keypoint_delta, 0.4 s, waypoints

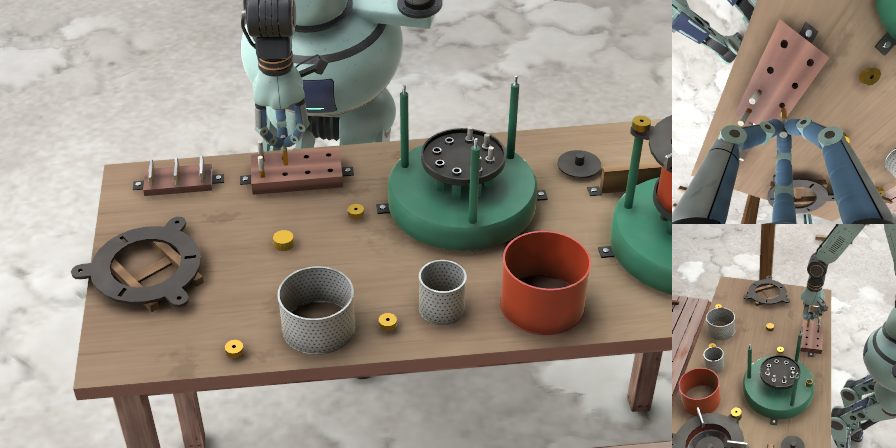R -152 1179 1589, 0 100 0, 10 0 -100, 3, tips 0 -10 146, 8 5 146, -8 5 146. Base. Camera 1289, -3 66 75, 100 5 0

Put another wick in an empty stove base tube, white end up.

R574424458501501495499501504t500514492i481489487m518489487
